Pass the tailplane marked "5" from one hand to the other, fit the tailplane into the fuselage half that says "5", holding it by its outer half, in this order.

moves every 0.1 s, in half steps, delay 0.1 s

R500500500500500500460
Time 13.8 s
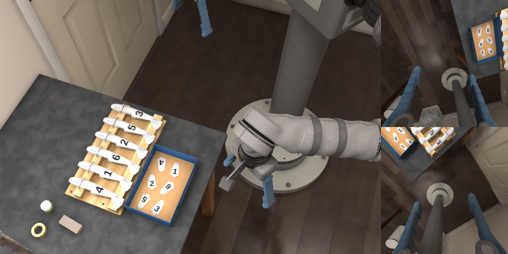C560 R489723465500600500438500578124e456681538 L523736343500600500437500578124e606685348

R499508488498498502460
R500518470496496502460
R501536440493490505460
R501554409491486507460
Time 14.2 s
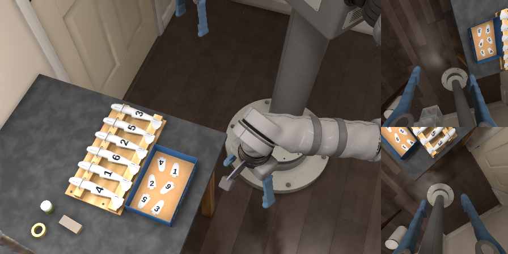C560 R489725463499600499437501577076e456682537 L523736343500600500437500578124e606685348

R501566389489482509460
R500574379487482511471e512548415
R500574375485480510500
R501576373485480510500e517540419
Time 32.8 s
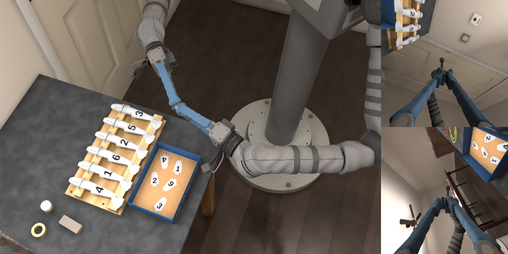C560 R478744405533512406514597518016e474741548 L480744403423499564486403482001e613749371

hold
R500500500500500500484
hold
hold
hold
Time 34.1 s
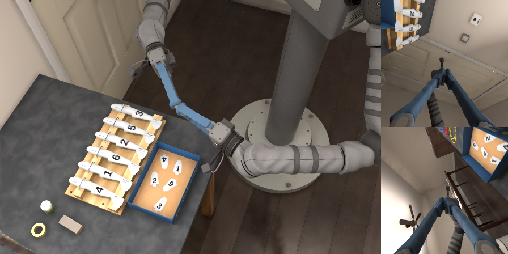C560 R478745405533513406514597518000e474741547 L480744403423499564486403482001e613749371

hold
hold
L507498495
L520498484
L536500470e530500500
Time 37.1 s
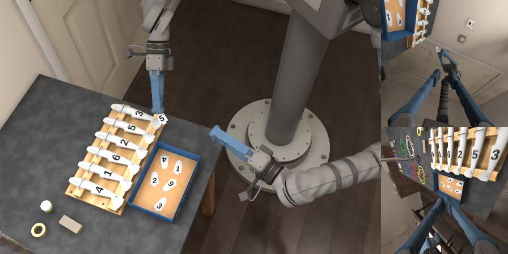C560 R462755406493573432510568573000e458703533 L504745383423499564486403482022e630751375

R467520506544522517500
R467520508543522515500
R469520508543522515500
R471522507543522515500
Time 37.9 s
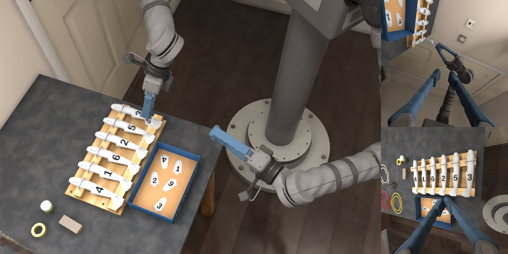C560 R452762408468592477522531593000e463686504 L504745383423499564486403482022e630751375

R487528509543522515500
R491528507541522515500
R495526505537520514500
R498524504531516512500
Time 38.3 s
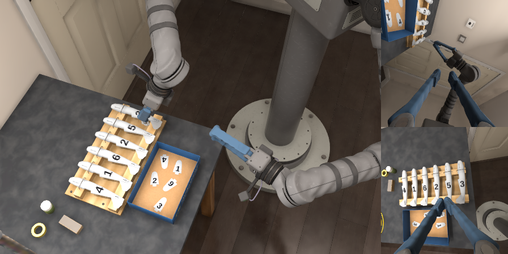C560 R450766409459591503531511594000e473684488 L504745383423499564486403482022e630751375

R500526502521510509500
R502526500
R502522500
hold
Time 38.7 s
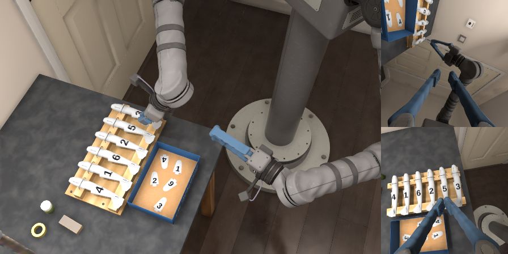C560 R449771410455588519538500593000e482687477 L504745383423499564486403482022e630751375

R500506500
hold
hold
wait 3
R500514500
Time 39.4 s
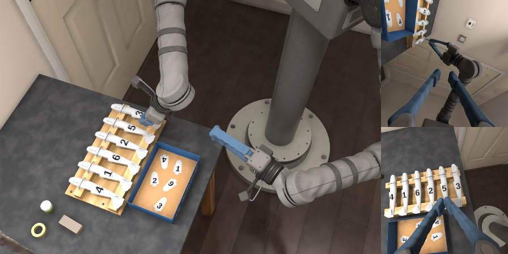C560 R450772410455587519538499593000e482688476 L504745383423499564486403482022e630751375

R500530502
R500550502498500500500
R500558502
R500550500
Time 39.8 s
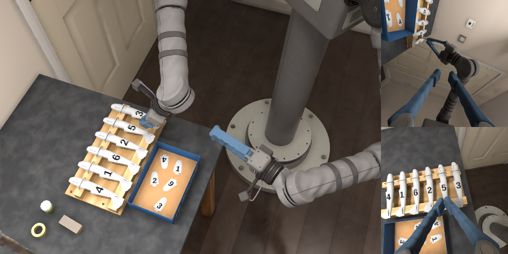C560 R449777410455587519538499593000e483690476 L504745383423499564486403482022e630751375

R500532500
hold
R500506500
hold
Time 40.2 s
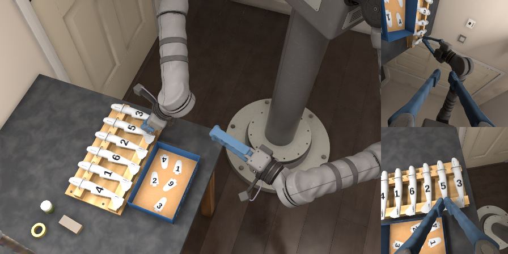C560 R450782410455587518538500593000e483695476 L504745383423499564486403482022e630751375

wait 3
R500502500500500502500
R502504500
R502506500
R500508500
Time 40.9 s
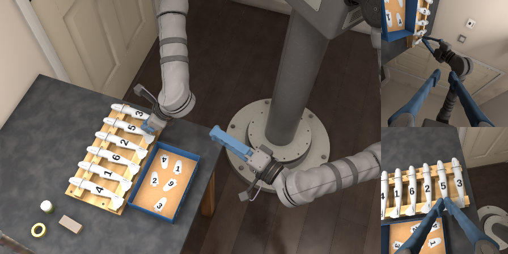C560 R450783410454587518538500593000e483695476 L504745383423499564486403482022e630751375

R500510500
R500510500
R500510500
R500510500
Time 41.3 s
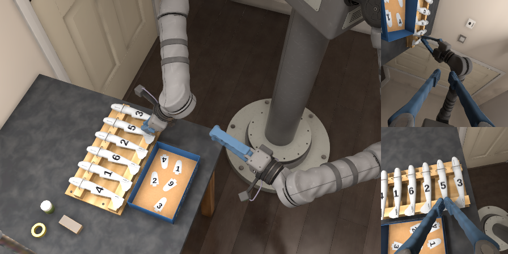C560 R450784410454587518538501593000e483696476 L504745383423499564486403482022e630751375

R500510500
R500508500
R500510500
R500500500500500500500
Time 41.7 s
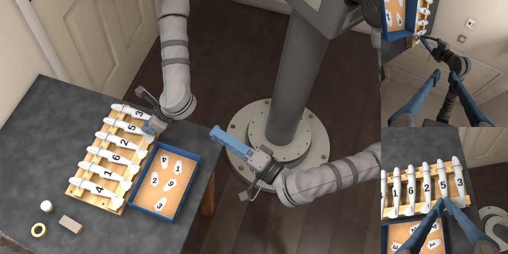C560 R450785410454587518537501593000e484696475 L504745383423499564486403482022e630751375

hold
hold
hold
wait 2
R500500500500500500516
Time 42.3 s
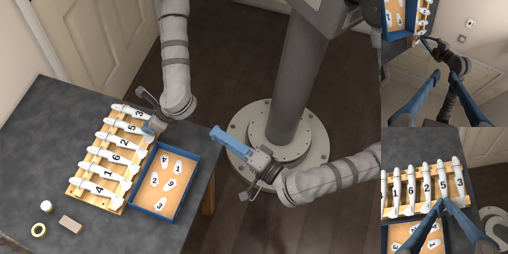C560 R450785410454587518537501593000e484696475 L504745383423499564486403482022e630751375

R500500500500500498500
hold
hold
hold
hold
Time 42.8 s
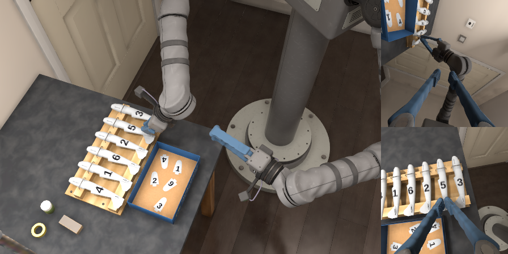C560 R450785410454587518537500593011e484696475 L504745383423499564486403482022e630751375

hold
R502492500
R504478498
R510452497
R517428494
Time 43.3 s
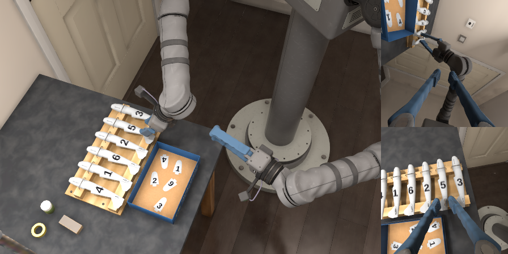C560 R450784410454587518537500593022e484696475 L504745383423499564486403482022e630751375

R523408491
R525398489
R523406491
R519422492502500500500
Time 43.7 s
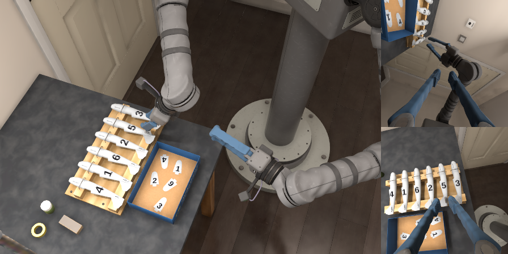C560 R453771409454587518537501593022e483686476 L504745383423499564486403482022e630751375

R515450496
R506472497
hold
hold
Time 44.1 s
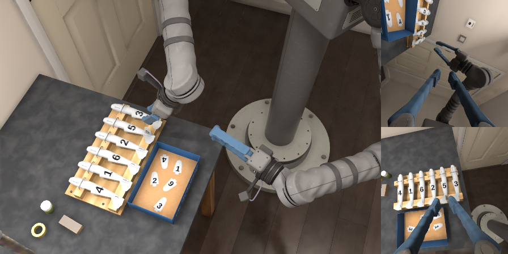C560 R455761408454587518537500593022e484679475 L504745383423499564486403482022e630751375

hold
hold
hold
hold
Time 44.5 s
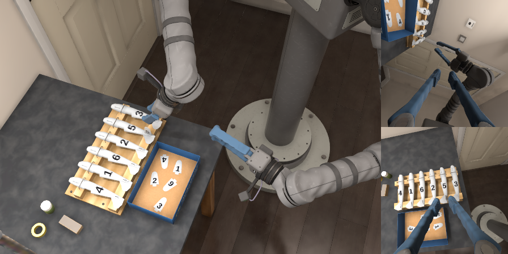C560 R455760408454587518537500593022e484679475 L504745383423499564486403482022e630751375

hold
hold
hold
hold
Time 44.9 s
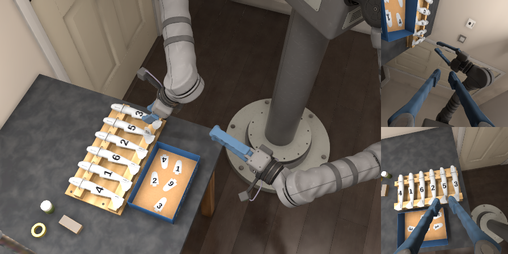C560 R455760408454587518537500593022e484679475 L504745383423499564486403482022e630751375

done
